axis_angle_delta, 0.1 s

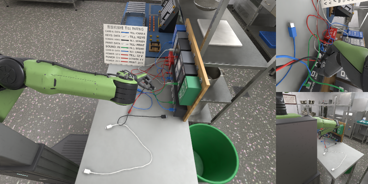R 325 -643 928, -28 -79 -54, 95 -29 -6, 7, tips 15 31 124, 16 62 125, 7 45 62, -10 43 56. Base. Camera -253 -553 1628, 61 -1 -79, 2 -100 2

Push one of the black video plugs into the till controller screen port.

position: 3.1 -2.7 -0.3; rotation: 0.32 -0.10 0.94 7.4; gripper: 0.0; thumb: 0.4 2.6 -1.0; index: 0.4 -2.4 -1.0; middle: 0.0 0.0 0.1; ring: 0.0 -0.1 0.1
base: 0.0 0.0 0.0
